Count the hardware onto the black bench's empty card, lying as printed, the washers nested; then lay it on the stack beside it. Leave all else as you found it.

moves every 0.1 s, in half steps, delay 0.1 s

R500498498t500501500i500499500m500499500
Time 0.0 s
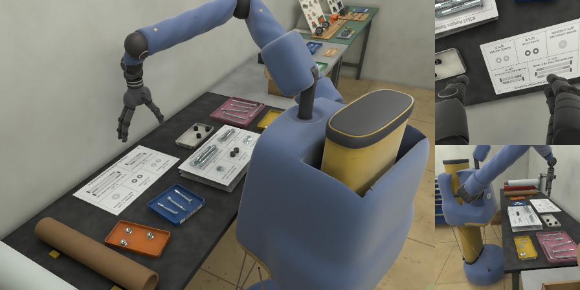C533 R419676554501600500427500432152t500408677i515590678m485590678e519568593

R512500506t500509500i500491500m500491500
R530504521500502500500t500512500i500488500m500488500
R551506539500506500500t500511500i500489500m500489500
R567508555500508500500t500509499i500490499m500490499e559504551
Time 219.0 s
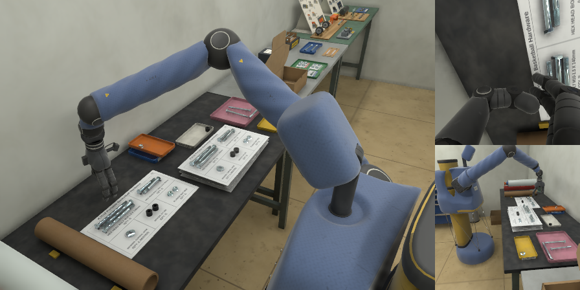C533 R387706501492599506567510427007t500529620i515559678m485558678e499583507

R490498504502462500500
R490494502502462500500t500501502e492512502
R494496500502472500500t500501502e492524512
hold
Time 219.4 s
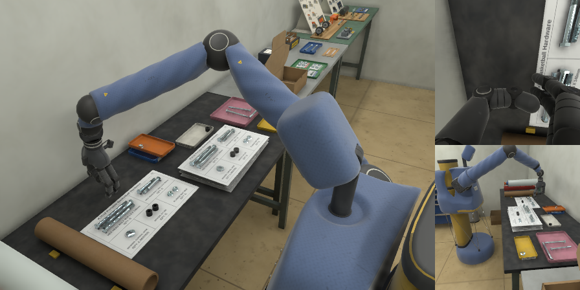C533 R385706502491599505585511449006t500530622i515559678m485558678e499585508

Rt500499498
R500496498502500500500
hold
R500498498500500500500
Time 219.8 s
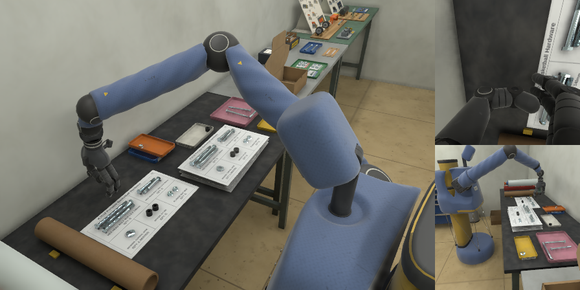C533 R385706502490599505586511450007t500530620i515559678m485558678e499585508

R500508498
R502520498500498500500
R502528496t500501501
R500528496t500501502
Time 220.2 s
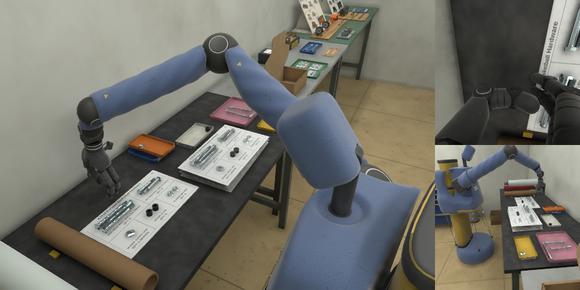C533 R385709502491599505587511451007t500530620i515559678m485558678e498587508

R500522496500498500500t500501502
R500510496t500501502
R500504496i500499500
Rt500499498i500499501
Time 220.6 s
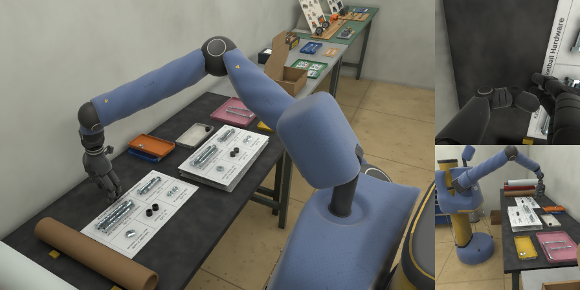C533 R385713502491599505587510452005t500531622i515559678m485558678e497589509

R506502494
R514502490i500499502m500502501
R526502484t500499499i500501502
R538502477i500506501m500500501
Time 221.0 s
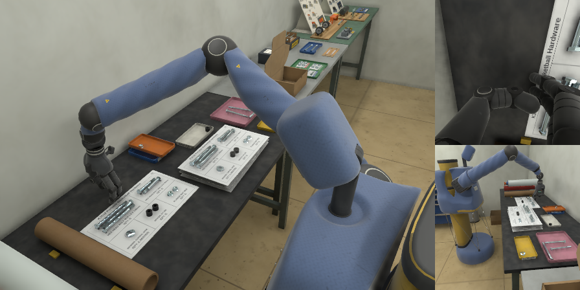C533 R387713501491600505587510452002t500530620i515552679m485556678e499589510

R549502471i500513500m500505500
R557502467t500501501i500516499m500509499
R561502463t500501502i500516499m500513498
R563502461t500501502i500515498m500513498
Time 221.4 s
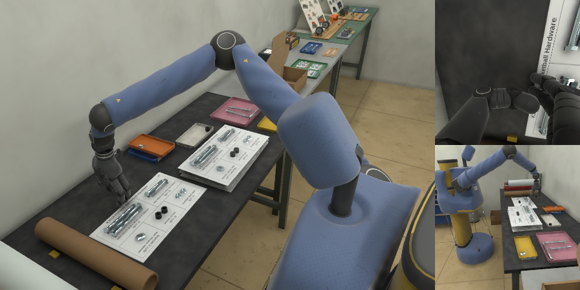C533 R396713495491599505587511452005t500530620i515557679m485558678e504586514

R563502463t500501502i500513498m500510498
R561502463i500509498m500505499
R561502465t500499498i500502499m500497501
R561502463i500495500m500489502
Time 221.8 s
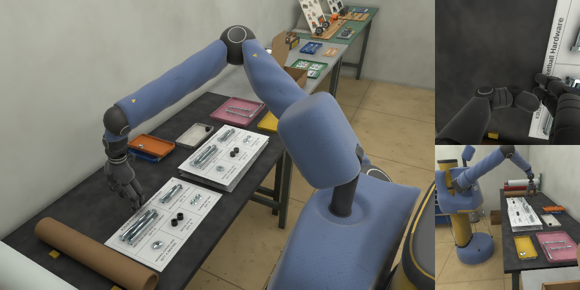C533 R411713488490599505587511452012t500531622i515565677m485565677e513584519

R561502463i500489501m500488502
R561502463i500488502m500488502
R563502465i500491503
R561502463i500500502m500503501
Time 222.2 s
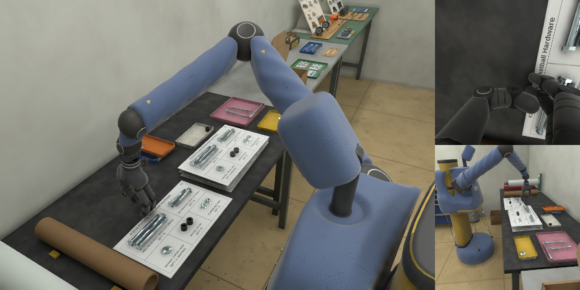C533 R423713481490599505587511452000t500529620i515547678m485547679e519582523

R561502463t500501501i500510501m500516500
R561502465i500516500m500516500
R559504467t500501502i500516500m500516500
R553504469t500501502i500516499m500516499
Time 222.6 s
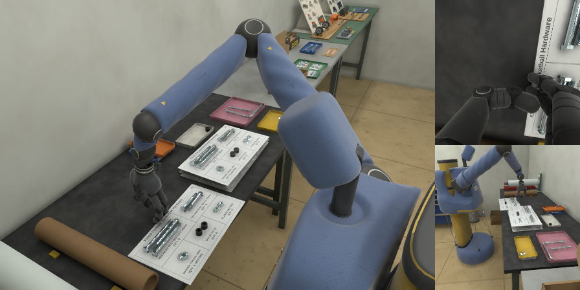C533 R433713475490599505587511452000t500530621i515552679m485553679e523581525

R545504473t500501503i500516499m500515499
R536502477t500501502i500515498m500514498
R528502481
R522502484
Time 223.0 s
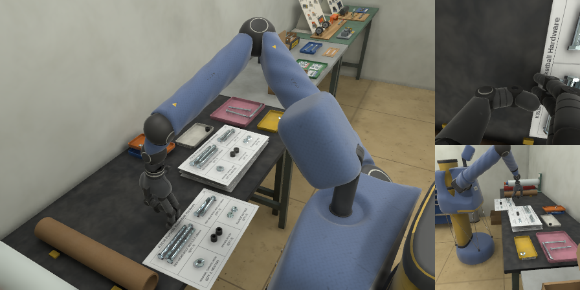C533 R442713470491599505587510452012t500531624i515565678m485566678e527581527

R512492490t500498498i500488500m500487500
R502480496t500498498i500484501m500484501
R496466500t500499498i500484501
R494452502i500497501
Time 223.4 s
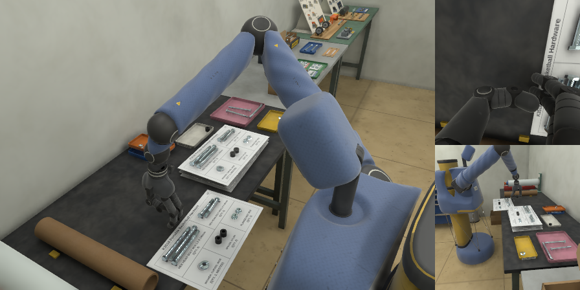C533 R443709469490599505587511452001t500530622i515553678m485554678e529579527

R496458500i500504500m500497500
Rt500500501i500506500
R500496498t500501502
Rt500501501i500503500
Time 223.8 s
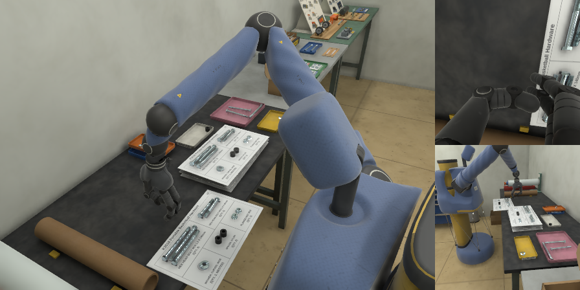C533 R443704470490599505587511452001t500530622i515557678m485551678e531577526

Rt500499498
R502482496502500504500
R502460496506500508500
R504446508510498518500t500499499e546468499
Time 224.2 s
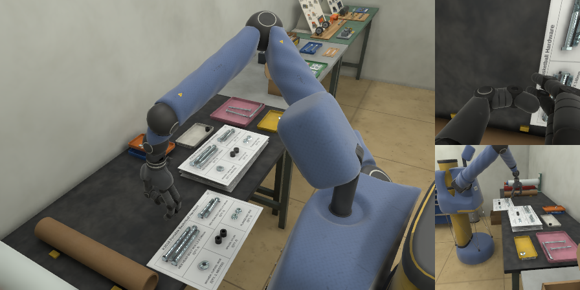C533 R443701470488599506587514452003t500530620i515558678m485551678e533574526

R508444524513496528500
R513456542515496532500t500501500
R513474558517496534500t500501501
R513492568517496534500
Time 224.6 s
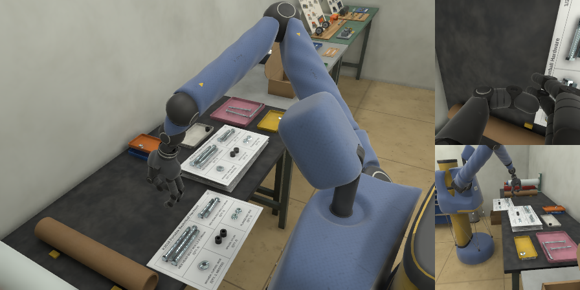C533 R444692477469594515583534456003t500530620i515559678m485551678e545570528

R513498568517496534500t500501502e579530547
R515500568517496534500t500501502e579538549
R515498568517496534500e583552556
R513500568517494534500t500499498e587570560
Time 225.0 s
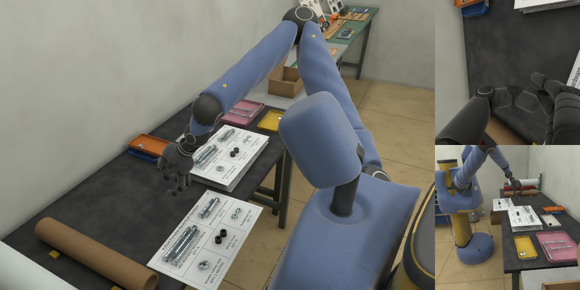C533 R446691494444579525571561466001t500531623i515559678m485551678e565578540

R513502568517494536500e593586560
R513502564517496532500e593592560
R511500554513498528500t500499499e589594552
R507502534510498520500e565574535
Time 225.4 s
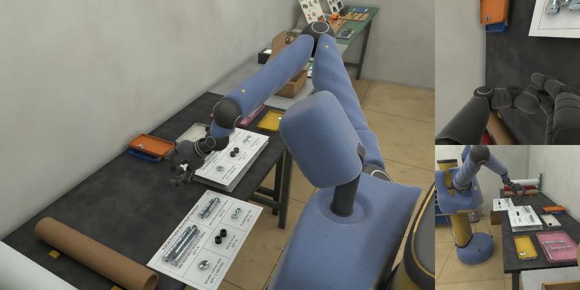C533 R448692507429563530558578475003t500530620i515559678m485551678e579590549

R504500512e536542519
R500496500t500501501
hold
Rt500501502
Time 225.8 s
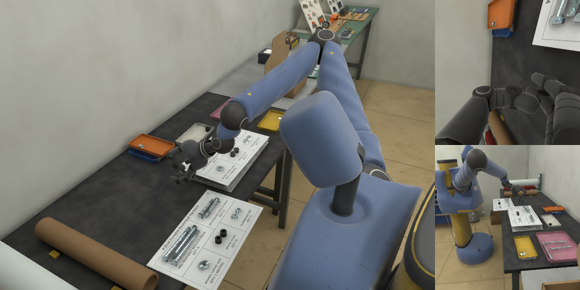C533 R449692510424558531553582478002t500530621i515559678m485551678e587599553

Rt500501502 B497501500
B490503499
Rt500499498 B481506497
B472510496
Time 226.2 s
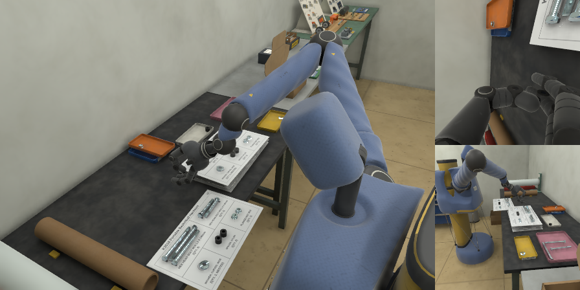C533 R452692507425558532553582477002t500531622i515559678m485551678e590599549

B463513495
B454516494
B447518493
B442520492
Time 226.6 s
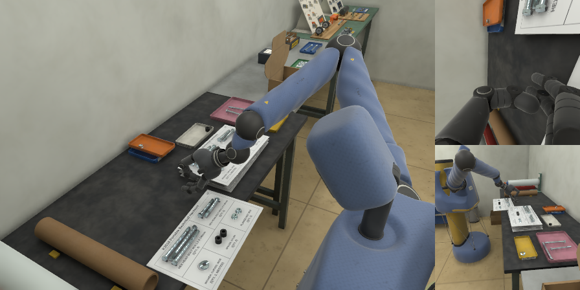C533 R462692494425558533553582477003t500530620i515559678m485551678e599598537

Rt500501501 B438521491
Rt500501502 B435522491
Rt500501502 B434523491
Rt500501502 B434523491
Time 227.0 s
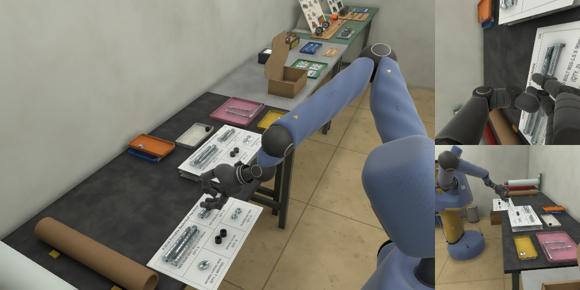C533 R482692470426557535552582475002t500530622i515559678m485551678e623599507

B436522491
Rt500499498 B440521492
B445519492
B451517493
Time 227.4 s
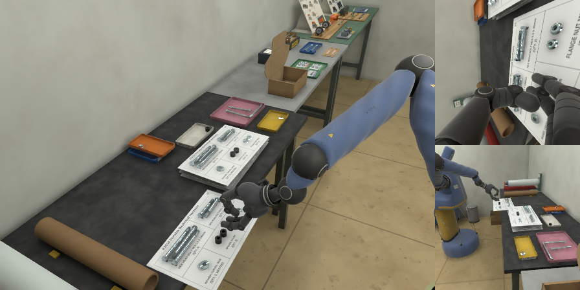C533 R497692451427557537551582474002t500531621i515559678m485551678e636599487

Rt500499499 B458514494
B467511496
B476508497
Rt500501501 B486505498
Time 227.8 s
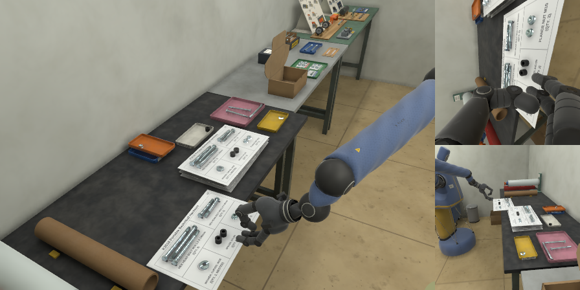C533 R508692437427557538551582474003t500529620i515559678m485551678e648599470

Rt500501502
Rt500501502
Rt500501502
hold
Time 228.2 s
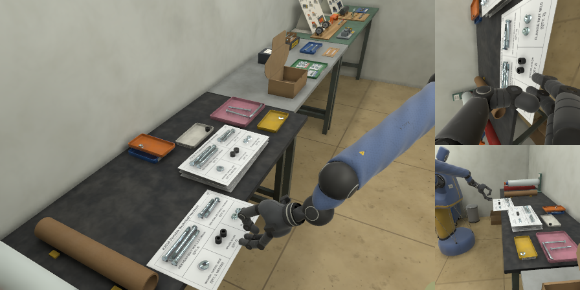C533 R509692436428558538551582473002t500530622i515559678m485551678e651599467

Rt500499498
hold
hold
R502518494
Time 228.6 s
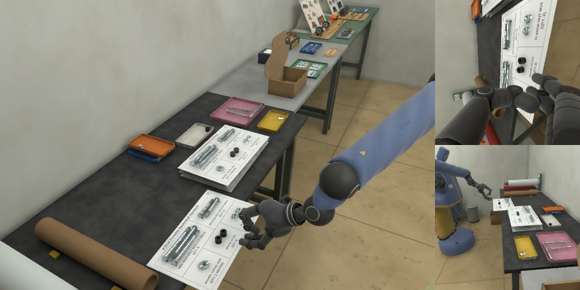C533 R509692435427557538551582473003t500530620i515559678m485551678e651599466

R502542492502500502500
R502562492502500504500
R502568494502500504500t500501501e504572526
R502564494502498504500e508570522
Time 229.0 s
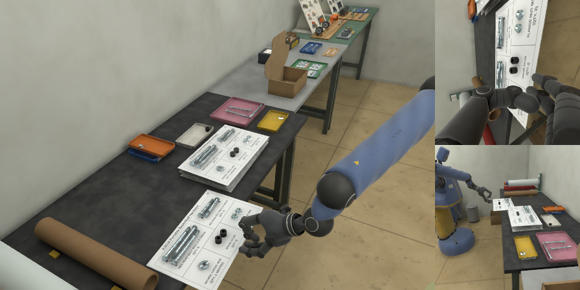C533 R509702435427556538550583474003t500529620i515559678m485551678e648605469

R498552496504498506500t500501502
R488528500506498514500t500501502
R480508506510498522500
R478496508512498524500t500499498
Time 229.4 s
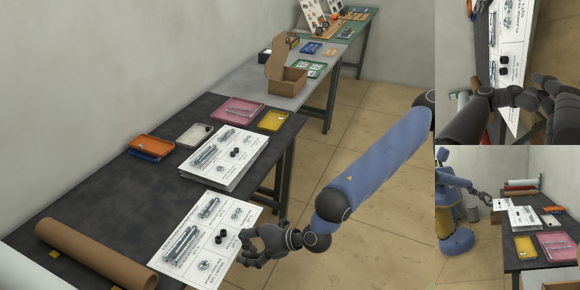C533 R507711435422548540542588478002t500531623i515559678m485551678e651625475

R482492510512500522500
R482490506510500520500
R482490506510498520500
R482492508510498520500
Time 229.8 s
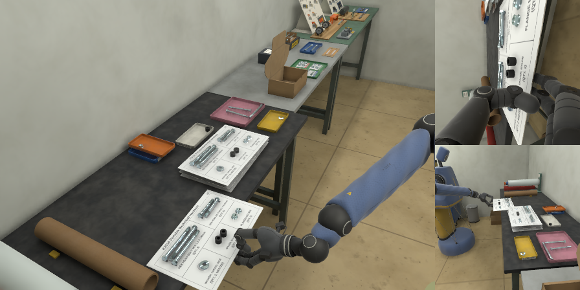C533 R503711437417536543532593483003t500530620i515559678m485551678e657640477

R482492512510498520500
R480492512510498520500t500501501
R480492514510500520500t500501502
R478492514t500501502
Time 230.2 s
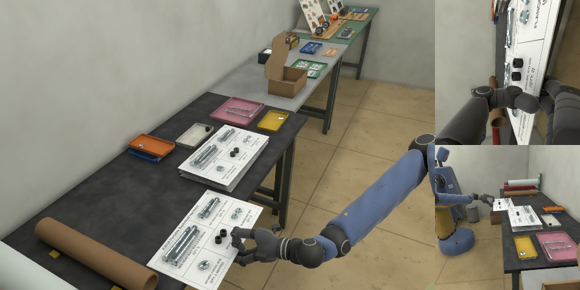C533 R499710439413524544521597489002t500530620i515559678m485551678e659658477

R480492512t500501502e486510502
hold
R496496498502500502500t500499498
hold
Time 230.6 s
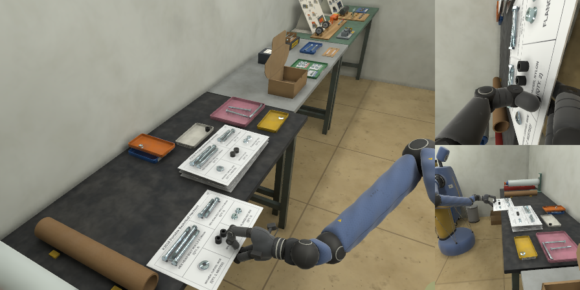C533 R496710441413520545517598491001t500531623i515559678m485551678e655663477

hold
Rt500499499i500484500m500485499
Rm500488500
Ri500484499m500486499
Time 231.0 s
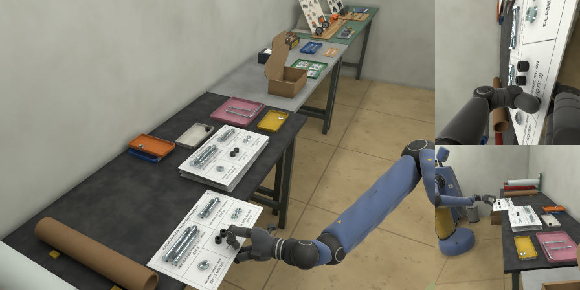C533 R496710441413519545517598491000t500529620i515548679m485545678e655664477

Rt500501501m500485499
Rt500501500i500492499m500484498
Ri500488499
Ri500486498m500484497
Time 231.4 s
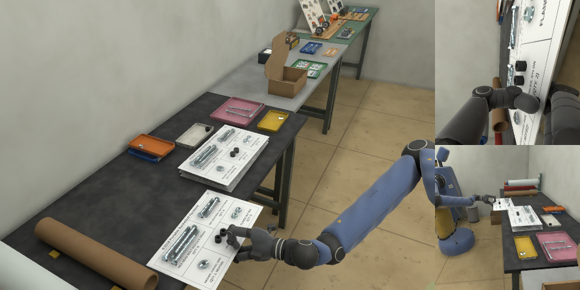C533 R496710441413520545518598491000t500529619i515544678m485544679e655663477

Rt500502502i500485498
Rt500503503i500484497m500484497
Rt500504506i500484497
hold
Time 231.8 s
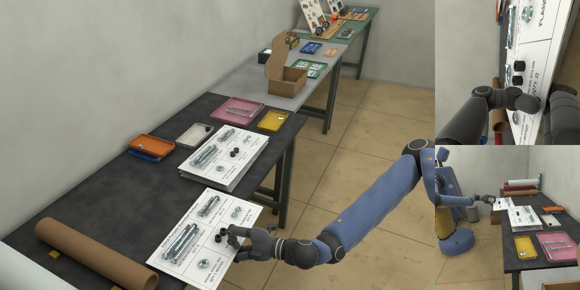C533 R496710441413520545518598491000t500531619i515541678m485541678e655663477

hold
R500494498
hold
R500492498t500500512i500501500m500501500
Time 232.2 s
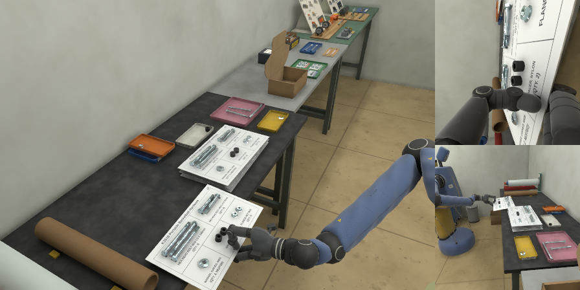C533 R496710441413520545518598491000t500532622i515540678m485540678e655663477

R500490498t500499512i500502500m500502500
Rt500498512m500502499
Ri500493498m500493498
Rt500500501i500487498m500488498
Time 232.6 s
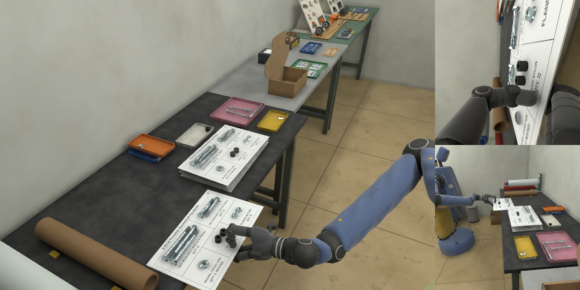C533 R496709441413520545517598491000t500530634i515548679m485548678e655663477

R500498496t500502494i500484498m500484498
R500496494504500506500
R500492496506500508500t500501496i500492500m500492500
R500488496506500510500t500501496i500487499m500487499
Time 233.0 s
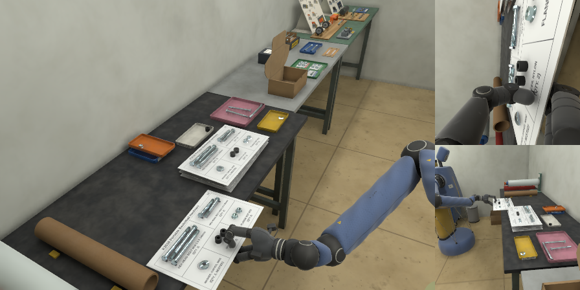C533 R496709441412517545516598492000t500528634i515547678m485547678e654666477

R498482496t500501496i500484498m500485498
R496482492t500502495i500484498
R494480490502500504500t500504493m500484498
Rt500507490i500484498
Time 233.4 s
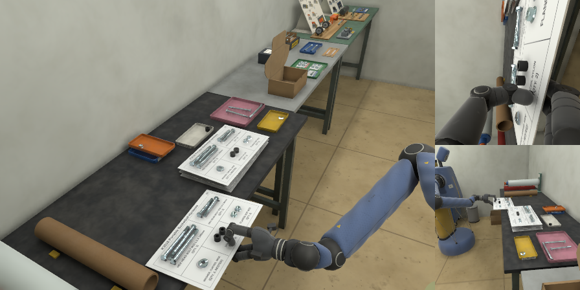C533 R495706440412515545513599493000t500527633i515547679m485547679e653667477

R498490496502500504500
hold
R500494498502500504500
hold
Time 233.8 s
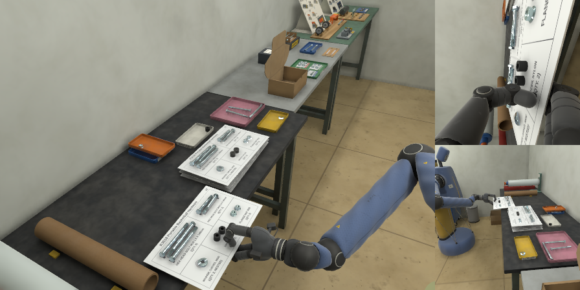C533 R495706440412514545513599493000t500530628i515545679m485545678e653668477

R500496498504500504500
hold
R500494498502500504500
hold
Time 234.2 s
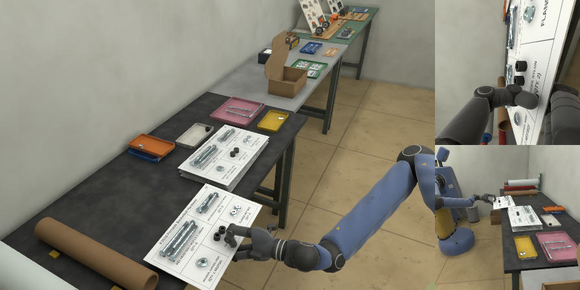C533 R495706440412513545512599494000t500531626i515545679m485545678e653669477

R500490496500500500500
R498486496498500496500
R496480494496498494500
R500476496496498492500
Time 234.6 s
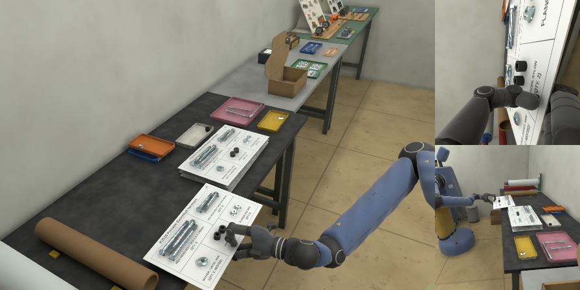C533 R495704439412517545515599492000t500532625i515544679m485544679e654663477

R502468500e520430500
R504458502e518438498
R502448506e524442498
R506444516e536448495
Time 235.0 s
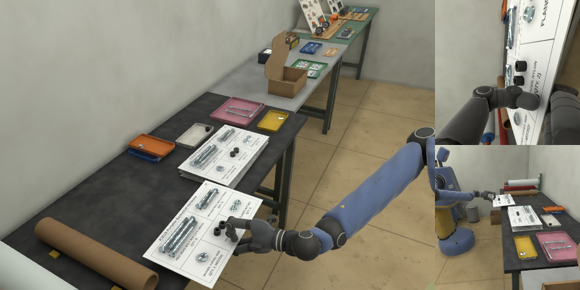C533 R495697440413520544518598491000t500532624i515544679m485544679e657649477

R515458540500502500500e556468491
R523476564e574486489
R527490579e580500485
R529492581502500502500e578504483
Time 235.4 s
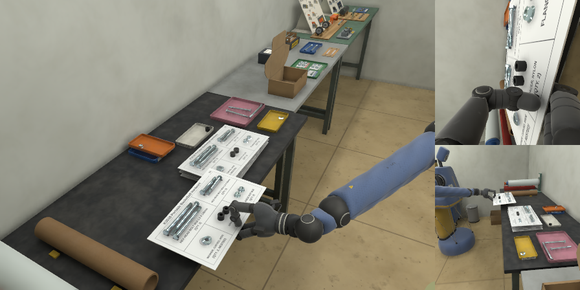C533 R499692453413521545518598490000t500532624i515544679m485544679e670644475

R529492579502502502500e570508483
R529492579e568510483
R527494579e560516481
R529494581
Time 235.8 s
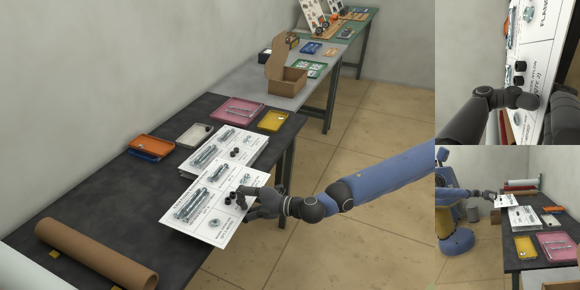C533 R505692468414521546518598490000t500532624i515544679m485544679e680644472

R529494581502502502500
R529492579
R527494577502502504500
R529496579e534504485
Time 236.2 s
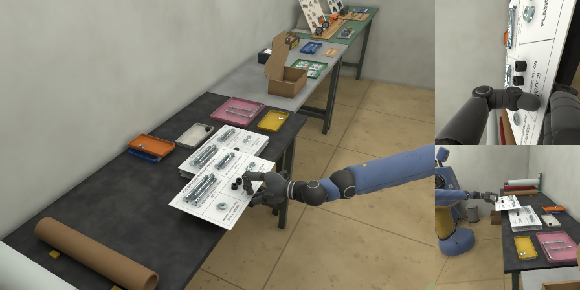C533 R511692487414521547518598490000t500532624i515544679m485544679e693647468

R529494579502502502500e532500487
R529490579
R529494579502502502500
R529496581
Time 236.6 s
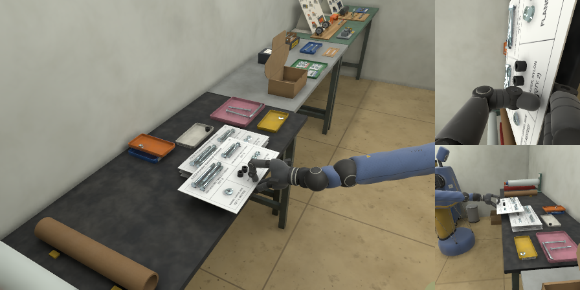C533 R517692505414521547518598490000t500532624i515544679m485544679e699647465

R527492577
R527492571502502502500
R525494566e506496496
R523496560e502498498
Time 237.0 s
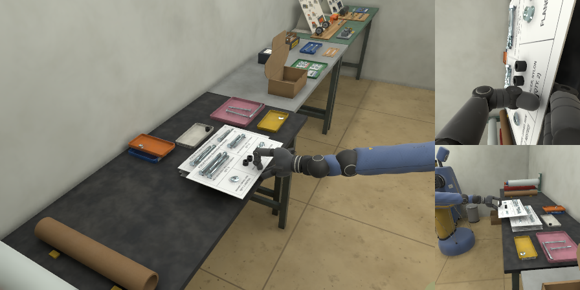C533 R523692521415521548518598489000t500532624i515544679m485544679e702647463

R517496552
R517500544502502502500
R513498536
R511498528
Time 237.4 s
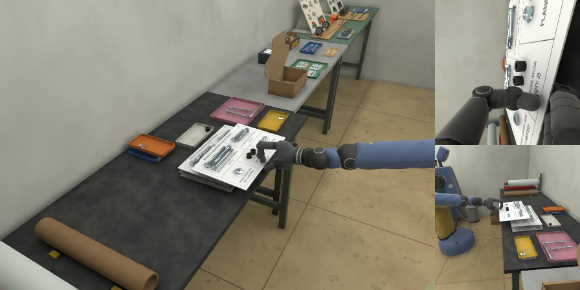C533 R526693532415521549518598489000t500532624i515544679m485544679e703647463

R510496522
R506496516502502504500
R504496506
hold
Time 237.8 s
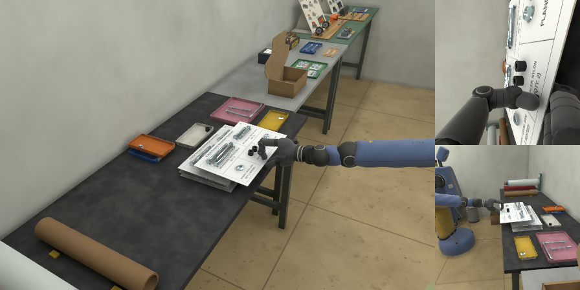C533 R528693536415521549518598489000t500532624i515544679m485544679e703648463

hold
hold
hold
hold
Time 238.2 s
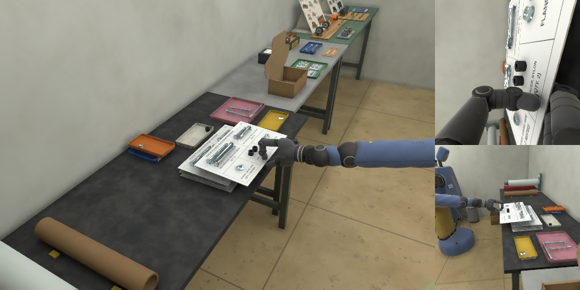C533 R528693536416521549518598489000t500532623i515544679m485544679e703648463

hold
R500496498
hold
hold
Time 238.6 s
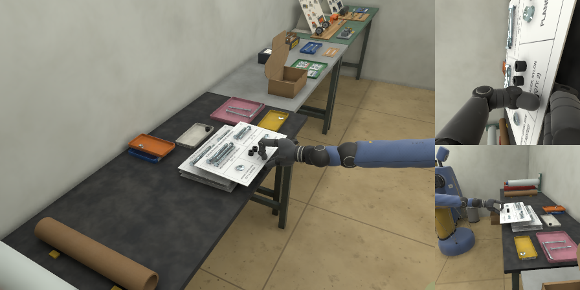C533 R528694536416521549518598489000t500532624i515544679m485544679e703648463

hold
R498498498
R496504498
R494506498
